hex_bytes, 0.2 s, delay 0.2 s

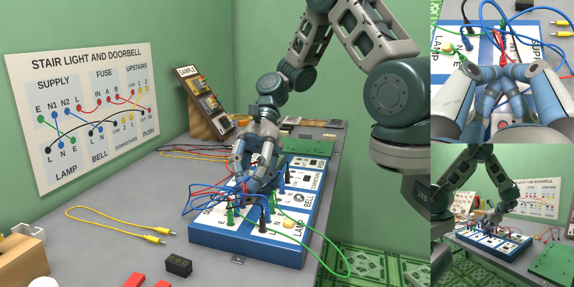R 59 321 632, -31 66 -69, -46 53 71, 0, tips 0 -11 158, 14 0 159, 0 8 159, -10 0 160. Base. Camera 396, -2 33 94, 100 5 0

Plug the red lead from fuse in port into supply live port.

7F3816806800800800FFF8007F880780C80080680080F8087FE800808800800800
